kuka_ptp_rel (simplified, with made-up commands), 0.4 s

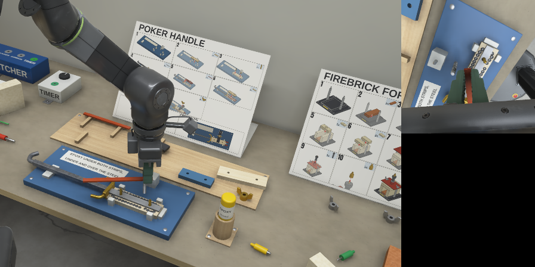R joints 58 39 97 0 44 37, 244 -415 98, 0 0 -100, -100 8 0, 9. Torso joints 472. Base. Camera -494 -298 772, 77 -24 -59, -23 -97 10

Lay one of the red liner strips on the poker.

PTP_REL {A1 5.12, A2 0.81, A3 -0.34, A4 0.45, A5 -0.34, A6 10.86}
GRIP(0.0)
